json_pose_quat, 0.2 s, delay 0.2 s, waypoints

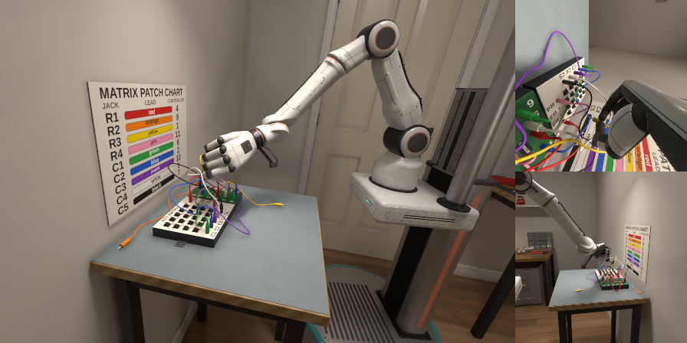R 762 175 140, 87 -4 -49, 7 100 4, 0, tips 25 52 154, 26 76 156, 9 64 89, -15 62 79, -31 59 72. Base. Camera 587 861 413, 0 -94 -34, -100 -3 9
{"arm": {"position": [0.762, 0.175, 0.140], "rotation": [0.503, 0.041, 0.863, -0.001], "gripper": 0.000, "thumb": [0.025, 0.052, 0.154], "index": [0.026, 0.076, 0.156], "middle": [0.009, 0.064, 0.089], "ring": [-0.015, 0.062, 0.079], "little": [-0.031, 0.059, 0.072]}, "base": [0.000, 0.000, 0.000]}

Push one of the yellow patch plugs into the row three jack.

{"arm": {"position": [0.762, 0.175, 0.134], "thumb": [0.029, 0.076, 0.141], "index": [0.032, 0.054, 0.141], "little": [-0.031, 0.060, 0.072]}, "base": [0.000, 0.000, 0.001]}
